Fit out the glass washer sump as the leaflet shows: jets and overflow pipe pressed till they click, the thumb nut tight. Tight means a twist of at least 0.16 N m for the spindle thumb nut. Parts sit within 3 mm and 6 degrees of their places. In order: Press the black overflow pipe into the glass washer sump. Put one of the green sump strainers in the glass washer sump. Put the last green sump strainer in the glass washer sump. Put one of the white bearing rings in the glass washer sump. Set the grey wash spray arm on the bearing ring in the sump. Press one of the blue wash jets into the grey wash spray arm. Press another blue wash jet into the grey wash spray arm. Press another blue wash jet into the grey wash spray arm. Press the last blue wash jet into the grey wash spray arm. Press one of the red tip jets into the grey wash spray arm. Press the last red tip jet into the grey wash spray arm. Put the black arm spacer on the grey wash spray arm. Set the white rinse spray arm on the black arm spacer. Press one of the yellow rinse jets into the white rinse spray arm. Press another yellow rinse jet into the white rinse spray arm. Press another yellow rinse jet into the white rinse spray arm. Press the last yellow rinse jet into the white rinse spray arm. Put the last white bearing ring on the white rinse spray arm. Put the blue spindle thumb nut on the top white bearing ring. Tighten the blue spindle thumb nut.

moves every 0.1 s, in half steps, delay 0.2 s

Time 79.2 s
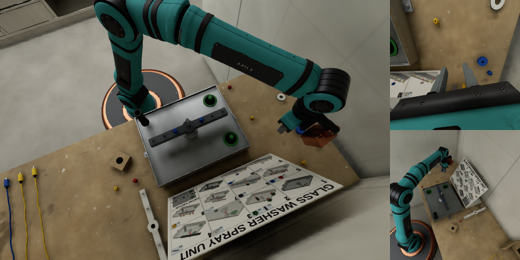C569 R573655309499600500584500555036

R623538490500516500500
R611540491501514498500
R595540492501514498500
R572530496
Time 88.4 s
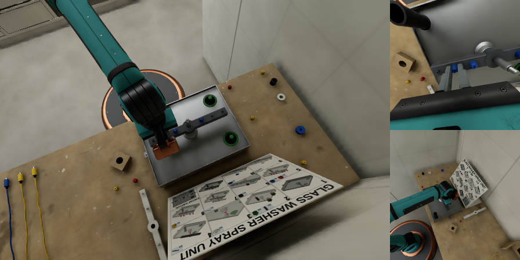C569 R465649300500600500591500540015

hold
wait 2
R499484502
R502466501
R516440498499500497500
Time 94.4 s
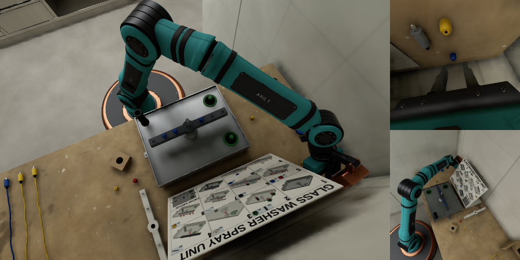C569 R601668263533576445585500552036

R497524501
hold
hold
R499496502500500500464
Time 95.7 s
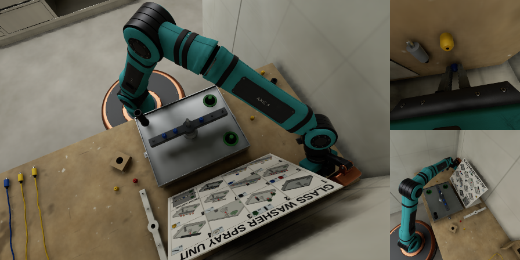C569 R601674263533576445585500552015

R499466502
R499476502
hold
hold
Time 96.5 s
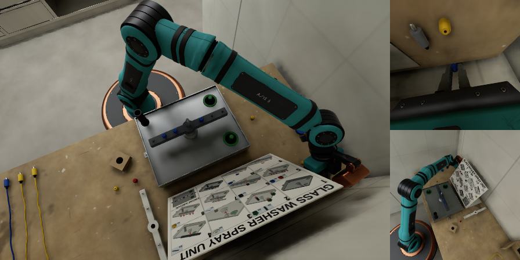C569 R601667263533576445585500552015

R481406512
R475382515
R470366519
R464360520500502500500
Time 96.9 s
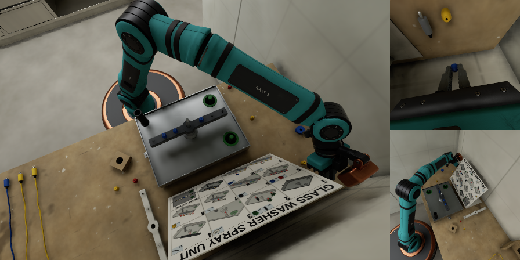C569 R599656264533576445585500552015

R459360524
R450376528
R439396536500502500500
R425432544500504500500
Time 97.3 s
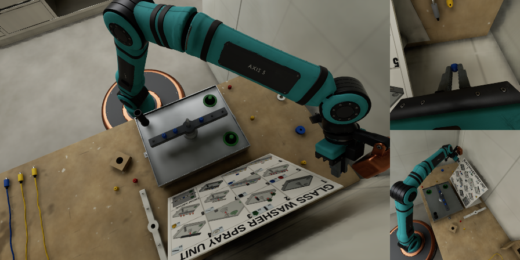C569 R593634268533576445586500551015

R411464552
R397494560500504500500
R385510567500504500500
R378520573500506500500
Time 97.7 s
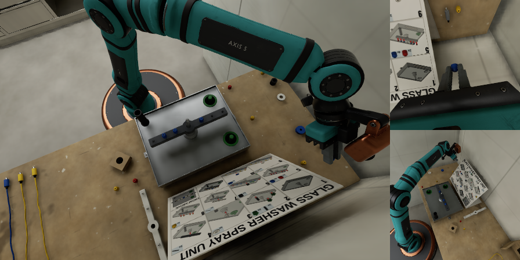C569 R581623275532576444587500550015

R375524574502506501500
R376528575502506501500
R376530574
R375530574502504501500
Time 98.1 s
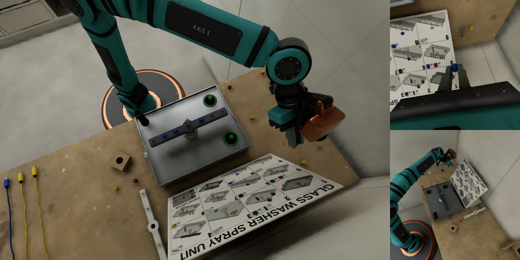C569 R561627287531576443588500547015

R373528573502506501500
R374528574
R375528573500506500500
R377528573500506500500
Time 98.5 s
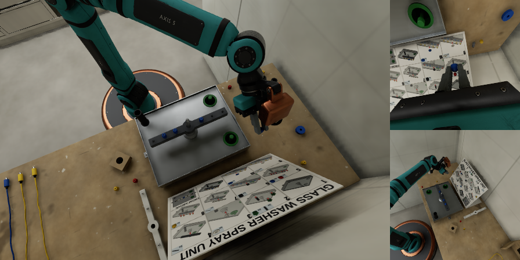C569 R540632299529576442589500545015

R378530572
R386530567501504503500
R399530559502504501500
R426530545502504501500
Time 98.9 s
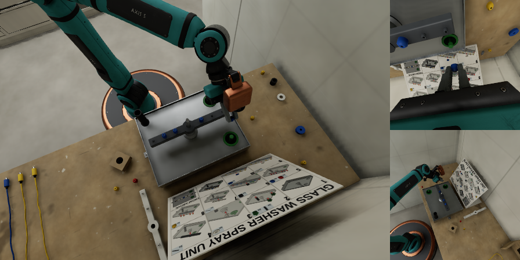C569 R520637311528576441591500542015

R451526530
R473518516
hold
hold
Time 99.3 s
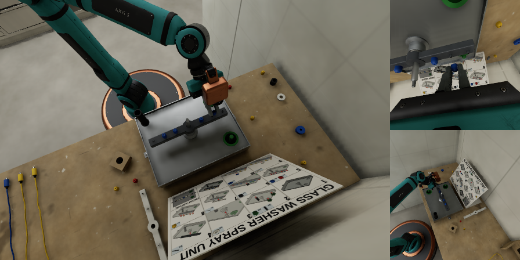C569 R508642318527576441591500541015

hold
R499498502
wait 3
R499498502
hold
hold
R499504502
R499510502
R499516502
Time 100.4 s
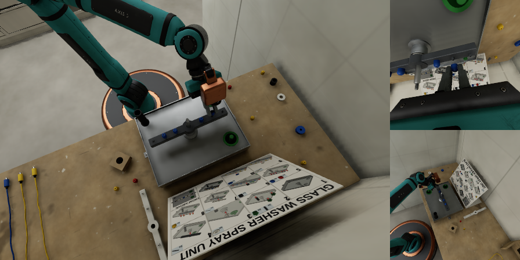C569 R507643319526577441591500541015

R499518502
R497518501
R497520501
R497524501
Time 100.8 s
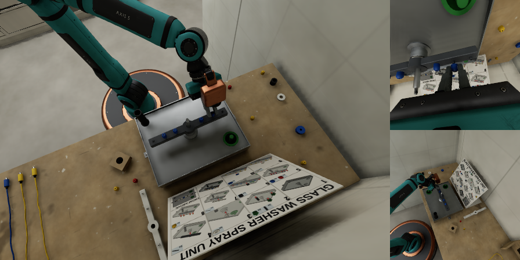C569 R507646319526576441591500541015

R499524502
R499518502
R499508502
R497496501
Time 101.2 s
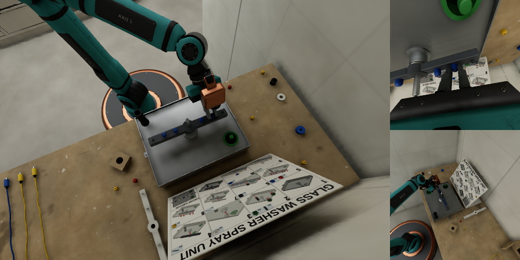C569 R507650319526576441591500541015

R497484501
R497484501
R499486502
R499492502
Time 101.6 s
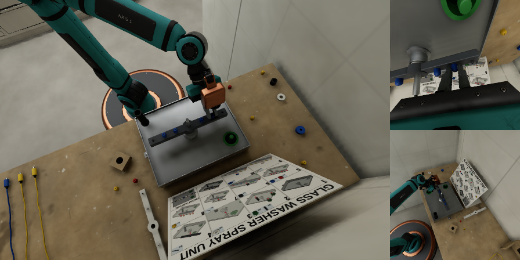C569 R507649319526577441591500541015

hold
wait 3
R499500502
R499502502499500502514
R499502502499500502512
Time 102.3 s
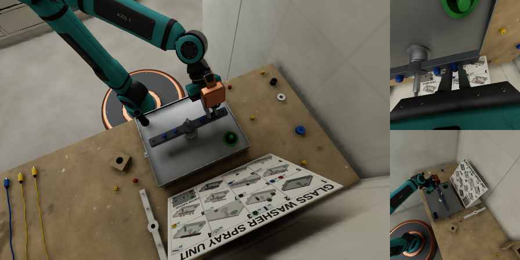C569 R507648319527577441591499541015

hold
hold
hold
hold
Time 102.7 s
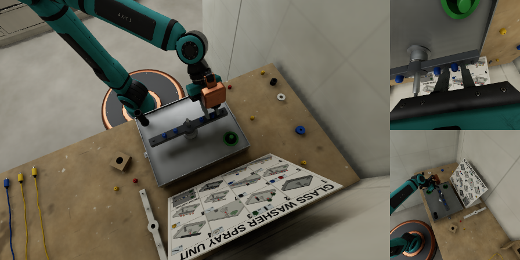C569 R507649319526577441591500541027

R497482501
R497464501
R491438496
R483420490504500502500
R465410476508502501500
R445414462513504506509
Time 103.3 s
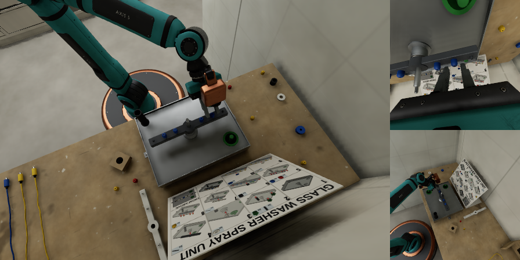C569 R507644318526577441591500541027

R422438448518504508500
R409464439522504510500
R401498432524506510500
R398524429526506511500
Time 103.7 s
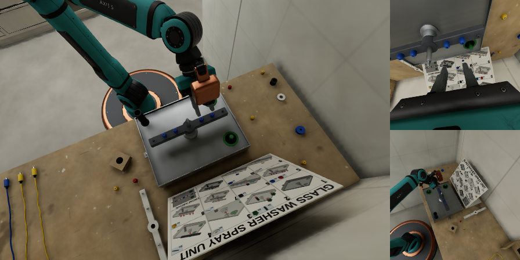C569 R499630313523581446592500539036

R395544428526506511500
R396552428526506510500
R397558429526506510500
R397562428525506512500
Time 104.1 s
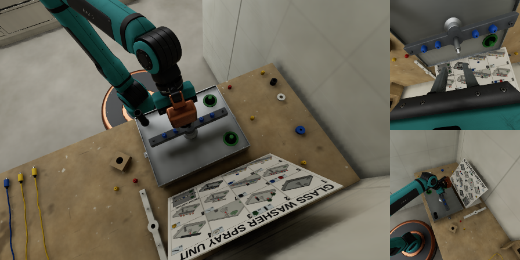C569 R482633301517589459593499537036

R398564430525506512500
R398562430524506511500
R397564431524506511500
R399564433524506511500
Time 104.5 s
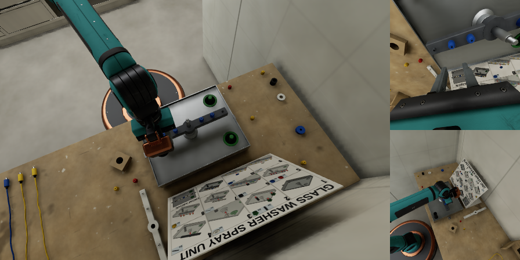C569 R465643288511596472594499534036

R401570432526506511500
R406572435524504510500
R414572442522504509500
R427568452518504508500
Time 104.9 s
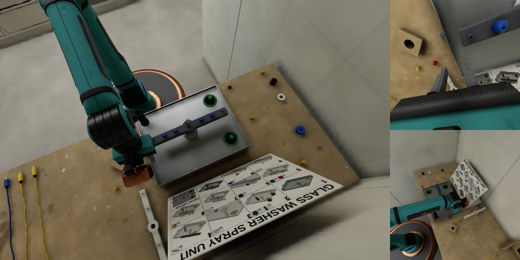C569 R449653277505599486595499531036

R446556466513504506500
R463542476509502505500
R481524488
hold
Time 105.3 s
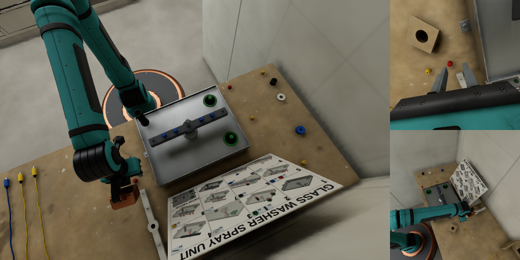C569 R436665268501600498596499529036

hold
hold
hold
R498514501
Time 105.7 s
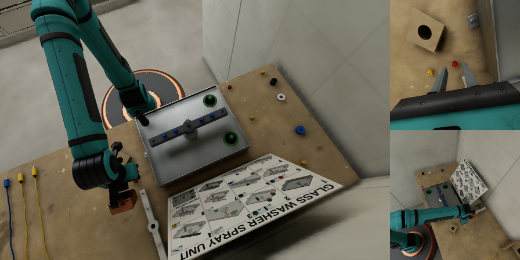C569 R434668266500600500596500528036

R498530499
R499540498
R499538496
R498526499
hold
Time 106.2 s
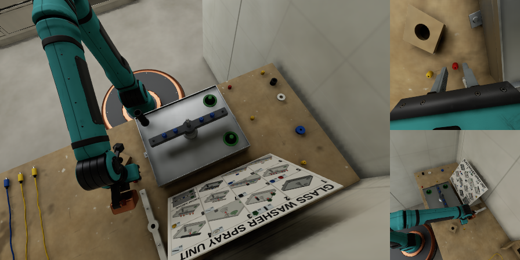C569 R434672265500600500596500528036

R499504502
R500500500500500500464
hold
hold
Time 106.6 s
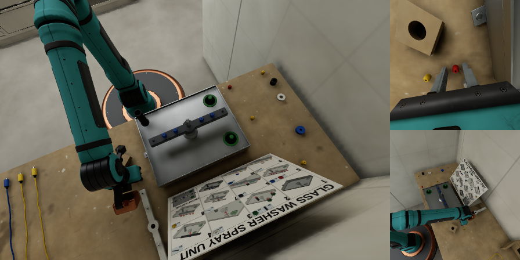C569 R433676265500600500596500528036

hold
R499496502
R499490502
R499482502
R499472502
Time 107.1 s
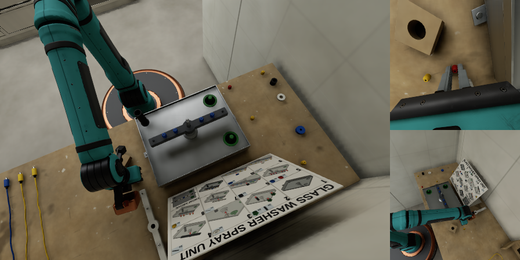C569 R433676265500600500596500528015

R499466502
R499464502
R499468502
R501478502
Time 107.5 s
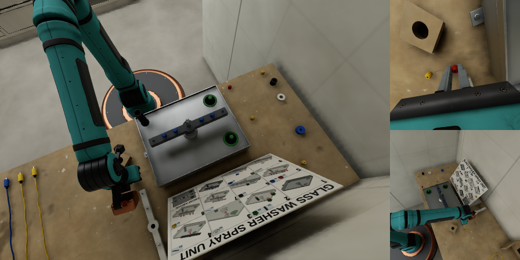C569 R433672265500600500596500528015

hold
R499494502
hold
hold
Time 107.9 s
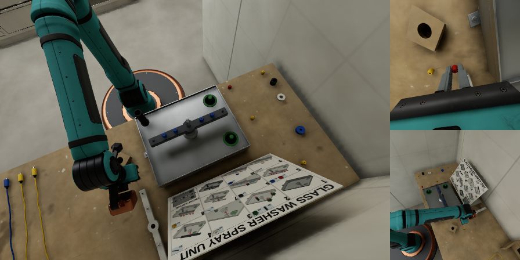C569 R434669265500600500596500528015

R499498502
R504492507
R510480515
R518460530
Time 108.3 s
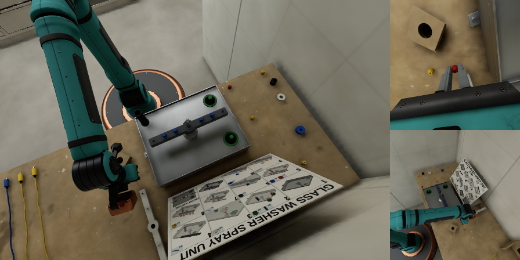C569 R433668265500600500596500528015

R528440546
R541422560
R549406573
R555402581
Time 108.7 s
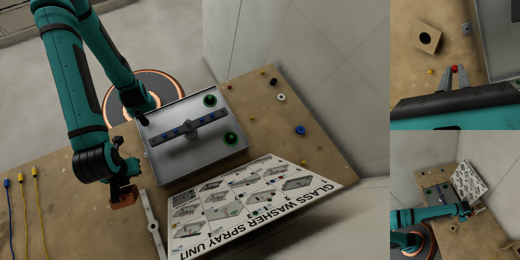C569 R437662270500600500596500528015

R559408589
R561428591
R559452590
R550480577
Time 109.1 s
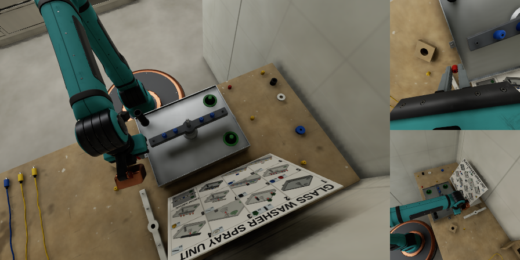C569 R446646284499600499596501528015

R536504555
R522514532
hold
hold
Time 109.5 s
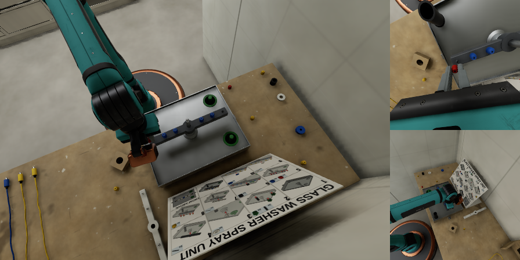C569 R454643295499600500596501528015

hold
hold
R499504504
R501510504
R501516502
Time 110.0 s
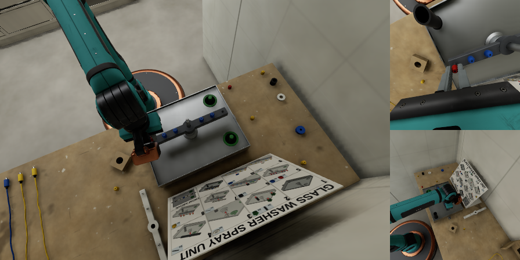C569 R455644296500600500596500528015

R499518502
R499520502
R499520502
R499526502
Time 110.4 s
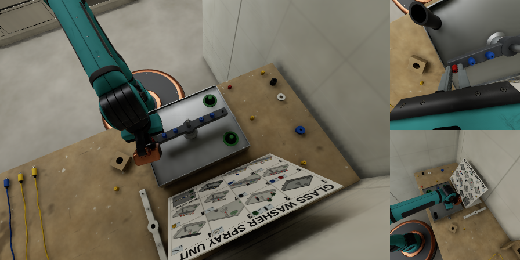C569 R455647297500600500596500528015

R499530502
R499522502
R499508502
R501492502
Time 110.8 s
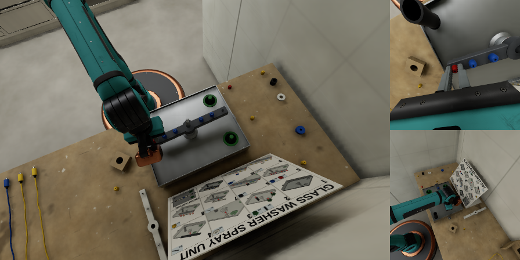C569 R455652297500600500596500528015

R501480502
R501478502
hold
hold
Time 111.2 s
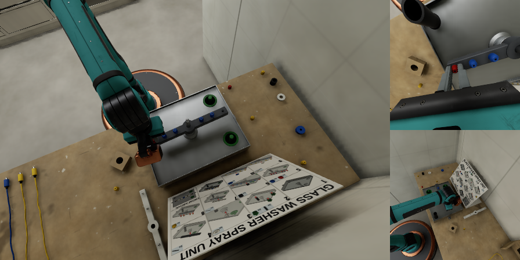C569 R455650297500600500596500528015

R499496502
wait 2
R499500502
R499502502501500498515
R499502502501500498512
hold
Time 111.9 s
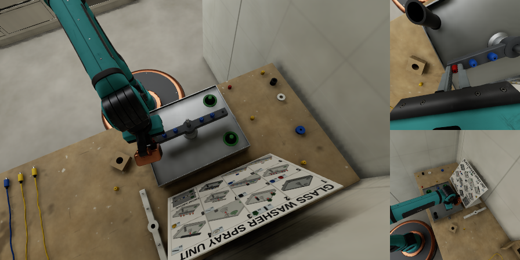C569 R455649297499600500596501528015

hold
hold
hold
R499482502
R501466504
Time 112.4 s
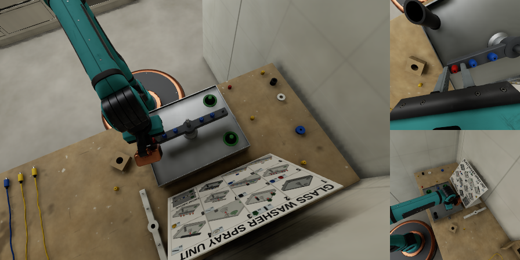C569 R455650297500600500596500528027

R511448514
R526440526
R548450548500498500500
R568468566500496500509
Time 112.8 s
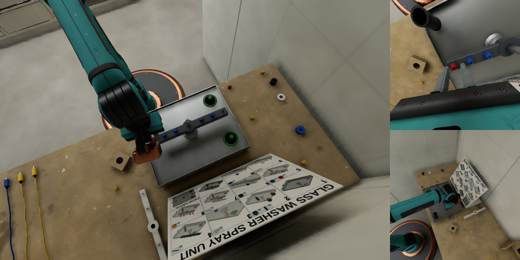C569 R456644298500600500596500529027

R584490584500496500500
R593506591500494500500
R598516596
R599520597501494498500
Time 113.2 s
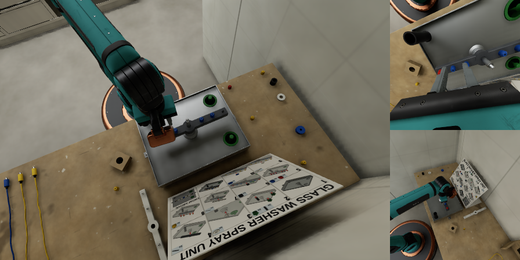C569 R468639309500600500595500530036

R600522599
R599522599501494498500
R601522599
R600522600501494498500
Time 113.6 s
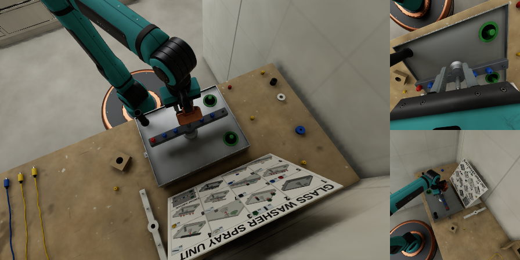C569 R484643324500600499594501533036

R600524599
R600524599503494499500
R599530598
R598536596503494499500
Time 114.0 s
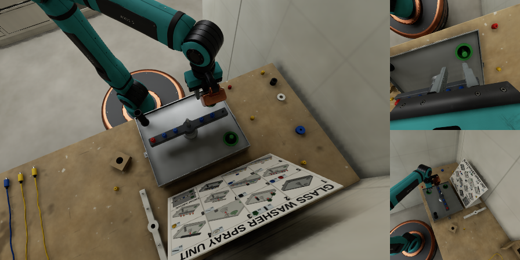C569 R501647341500600499593501536036

R593550591
R586564585501496498500
R573574574501496498500
R559576560
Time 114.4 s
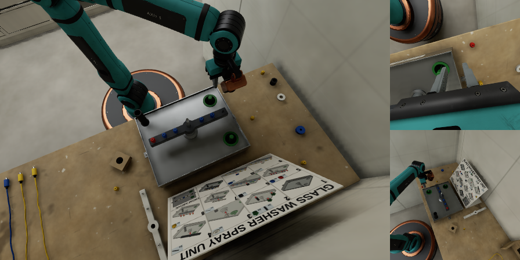C569 R518653356499600500592501539036

R539564541
R524548526
R511528514
hold
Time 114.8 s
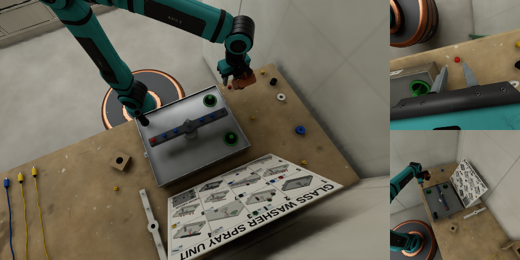C569 R527665365500600500592501540036

hold
hold
R497498501
hold
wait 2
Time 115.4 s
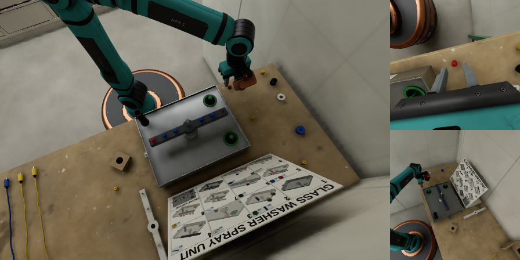C569 R529668367500600500592500540036

hold
R496496500
hold
hold
R497498501
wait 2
R499514502
R498528499
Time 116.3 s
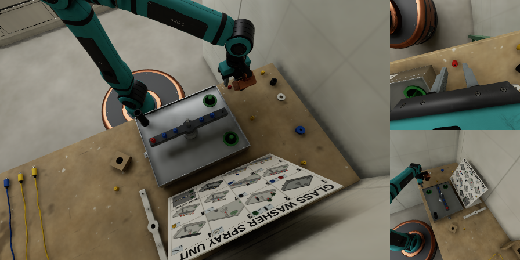C569 R528668366500600500592500540036

R498540499
R498540499
R497528501
hold
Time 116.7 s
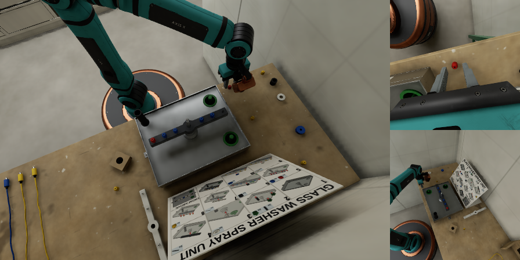C569 R528672366500600500592500540036

hold
R497498501500498500464
hold
hold
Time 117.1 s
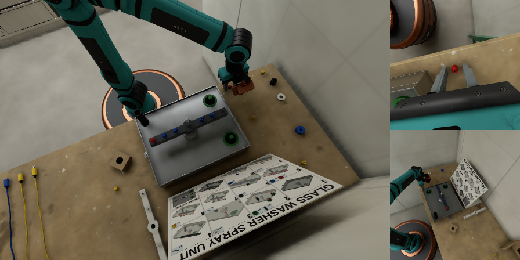C569 R528676366500600500592500540036

hold
R497496501
R497490501
R497482501
R497472501
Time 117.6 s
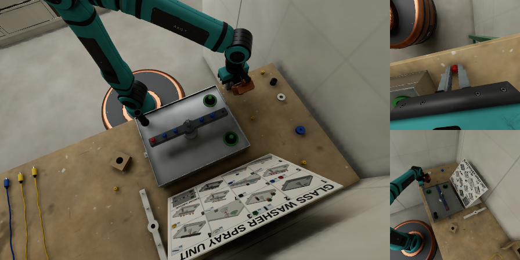C569 R528676366500600500591500541015

R499464502
R499464502
R497468501
R497478501
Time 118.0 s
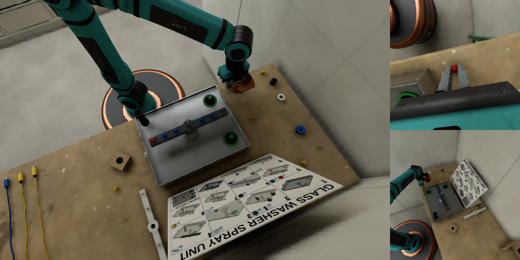C569 R528672366500600500591500541015

hold
hold
hold
hold
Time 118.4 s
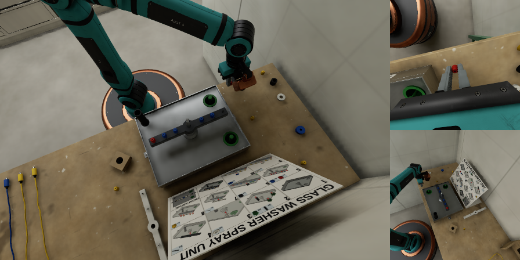C569 R528668366500600500591500541015

R495488491
R493478477
R486462459
R481450441
R476434426
